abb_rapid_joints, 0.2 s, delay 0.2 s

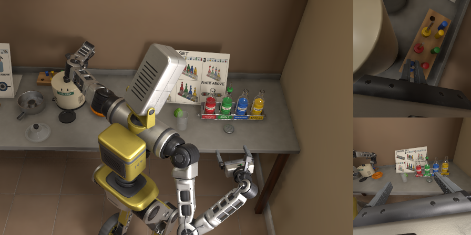R joints -35 26 71 133 -51 82 -53, 250 -323 299, 65 75 -16, 76 -64 7, 110. L joints 61 76 -81 46 -109 84 117, 269 730 67, -40 30 -87, 60 80 0, 9. Torso joints 404. Base. Camera -707 -684 1588, 55 38 -75, 62 -78 6
T_ROB_R: MoveAbsJ [-34.7,26.5,71.0,133.5,-51.1,82.0,-53.0], vmax, fine, tool0;
T_ROB_R: g_MoveTo 110.0;
T_ROB_L: MoveAbsJ [61.0,76.1,-81.0,46.2,-109.2,84.3,117.2], vmax, fine, tool0;
T_ROB_L: g_MoveTo 9.4;
Set_torso [403.8];
Set_base [0.0,0.0,0.0];

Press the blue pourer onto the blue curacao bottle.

T_ROB_L: MoveAbsJ [69.0,83.4,-77.1,65.7,-115.7,94.6,115.5], vmax, fine, tool0;
T_ROB_L: g_MoveTo 0.2;
Set_base [-0.3,0.0,0.0];
